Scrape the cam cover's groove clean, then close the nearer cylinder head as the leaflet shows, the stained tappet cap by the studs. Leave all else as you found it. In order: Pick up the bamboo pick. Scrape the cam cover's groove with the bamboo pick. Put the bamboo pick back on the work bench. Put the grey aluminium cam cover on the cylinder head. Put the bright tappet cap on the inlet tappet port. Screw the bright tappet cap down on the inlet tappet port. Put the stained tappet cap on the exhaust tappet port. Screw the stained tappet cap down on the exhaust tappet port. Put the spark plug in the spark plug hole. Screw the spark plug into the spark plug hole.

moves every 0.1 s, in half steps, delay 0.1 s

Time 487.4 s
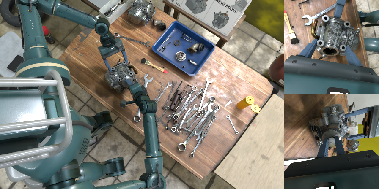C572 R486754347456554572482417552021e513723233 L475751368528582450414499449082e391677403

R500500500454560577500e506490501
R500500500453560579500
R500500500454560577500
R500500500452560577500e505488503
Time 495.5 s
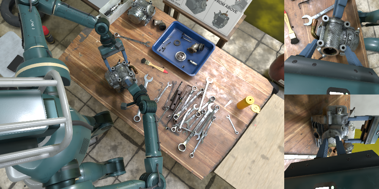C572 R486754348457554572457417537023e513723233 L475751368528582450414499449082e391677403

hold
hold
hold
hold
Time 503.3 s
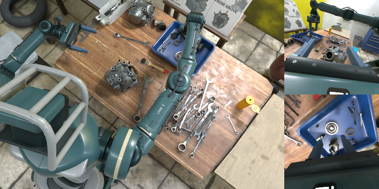C572 R558748394500600499444501583055e537693322 L446719385595500469469499405097e343735348

R493584496502496501500
R493592496502496501500
R494572499503496499500
R496556500
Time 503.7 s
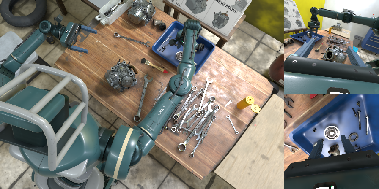C572 R557762393500600500443500582055e538700321 L446719385595501469469499405097e343735348

R500544500
R502524501
R500508500
hold
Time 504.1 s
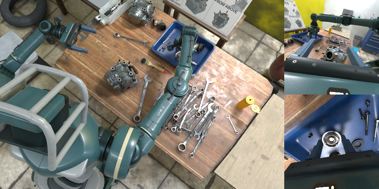C572 R557771393500600500442500581055e537705321 L446719385595501469469499405097e343735348

hold
hold
R500500500500500500477
hold
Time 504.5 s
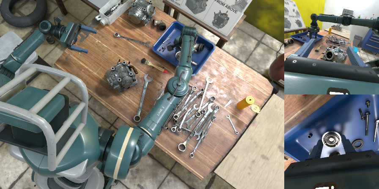C572 R557771393500600500442500581055e537705321 L446719385595500469469499405097e343735348

hold
hold
hold
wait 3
R498456499 L507506504500498500460
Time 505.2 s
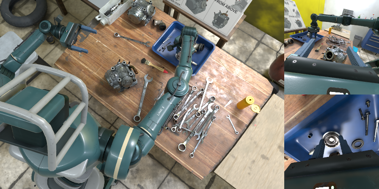C572 R557771393500600500442500581042e537705321 L446719385595500469469499405097e343735348

R492414498500502504500 L513512505500494500460
R465404497501508519500 L516512504500492500460
R431426496501516535500e520470488 L515514506500492500460
R404450495499522550500 L517514507500494500460
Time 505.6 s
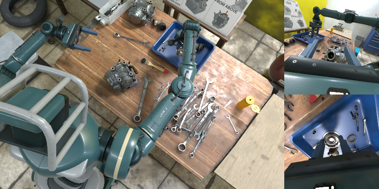C572 R553757393495600501444496583042e541699319 L449721385596500472472499404074e344736348

R387466494498526561500 L517514507500494500500
R379474494495528566500 L517512507500492500500
R380472492492526567500 L515514506500492500500
R380470492491524566500 L515512506501494498500
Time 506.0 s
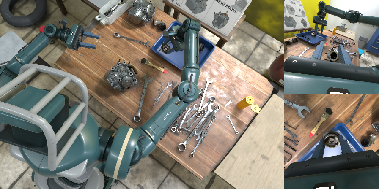C572 R531748392456590505466478591042e545701315 L452724387597500477477499403038e345738348

R380470492488522567500e510546478 L517512507501494498500
R382468493485520567500e503552483 L517514507502492501500
R384466494482518568500e496556486 L515514506502492501500
R385466493480514569500 L515514506500494500500
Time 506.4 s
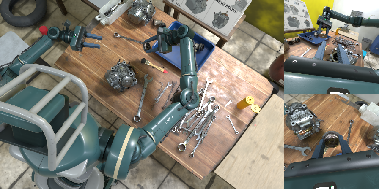C572 R506741391421560508492477597042e547710311 L456727389598500482482500402034e347739347

R388464492480512569500 L515514506500494500500
R389464493478508568500 L515514506500492500500
R398464493479504562500e456576496 L515512506500492500500
R438478495487502539500e465554497
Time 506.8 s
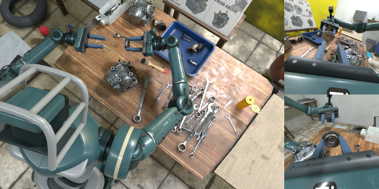C572 R482733389402517510509492599042e543725309 L459730390599500487487500401034e349741347

R480492498496502516500
L500500500
hold
L507500499
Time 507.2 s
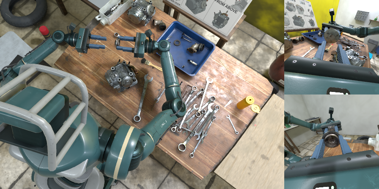C572 R474730389401499511511500599042e538732308 L460731390599500489489500401034e349741347

L536492497
L565488495
L565490495
L546496496
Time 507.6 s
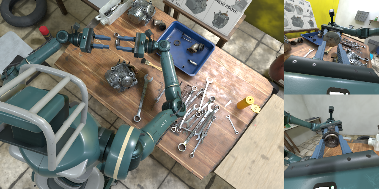C572 R474730389401500511511500599042e538732308 L467729390599500489489500401034e354742349

L522498498
L507500499
hold
hold
L500500500500500500476
